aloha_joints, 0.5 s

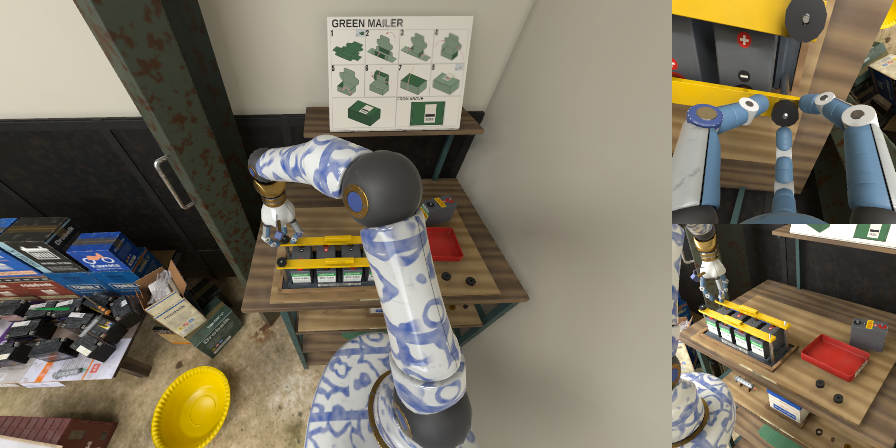R joints -21 31 19 87 -11 64 -27, 476 283 990, -1 -1 -100, 35 94 -1, 35, tips 0 -26 147, 22 13 147, -22 13 147. Torso joints 525. Base. Camera 19 148 1548, 67 -2 -74, -4 -100 0
[-0.362, 0.549, 0.339, 1.522, -0.197, 1.113, -0.471, 0.25, 0.000, -0.026, 0.147, 0.022, 0.013, 0.147, -0.022, 0.013, 0.147, 0.525, 0.000, 0.000, 0.000]

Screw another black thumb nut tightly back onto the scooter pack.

[-0.197, 0.594, 0.590, 1.524, -0.356, 1.140, -1.531, 0.25, 0.000, -0.026, 0.146, 0.021, 0.012, 0.146, -0.022, 0.013, 0.146, 0.526, 0.000, 0.000, 0.000]
